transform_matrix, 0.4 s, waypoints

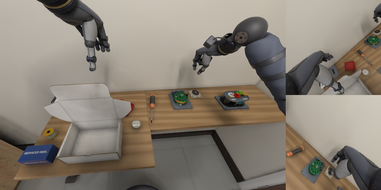R 606 -225 258, 6 2 -100, 95 31 6, 9, tips 15 30 124, 15 64 126, 7 43 74, -10 40 66, -21 39 60. L 434 147 395, 0 0 -100, -100 0 0, 96, tips 15 12 123, 21 -106 124, 4 -106 125, -13 -107 122, -28 -104 102. Base. Camera 132 5 538, 72 4 -70, 6 -100 0
right matrix: -0.308 0.949 0.061 0.606 0.951 0.307 0.018 -0.225 -0.002 0.064 -0.998 0.258; gripper: 0.009; thumb: 0.015 0.030 0.124; index: 0.015 0.064 0.126; middle: 0.007 0.043 0.074; ring: -0.010 0.040 0.066; little: -0.021 0.039 0.060
left matrix: 0.000 -1.000 -0.001 0.434 -1.000 0.000 0.000 0.147 0.000 0.001 -1.000 0.395; gripper: 0.096; thumb: 0.015 0.012 0.123; index: 0.021 -0.106 0.124; middle: 0.004 -0.106 0.125; ring: -0.013 -0.107 0.122; little: -0.028 -0.104 0.102
base: 0.000 0.000 0.000

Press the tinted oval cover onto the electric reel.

right matrix: -0.308 0.949 0.060 0.597 0.951 0.308 0.020 -0.166 0.000 0.063 -0.998 0.283; gripper: 0.008; middle: 0.006 0.043 0.074
left matrix: 0.000 -1.000 -0.001 0.435 -1.000 0.000 -0.001 0.147 0.001 0.001 -1.000 0.395
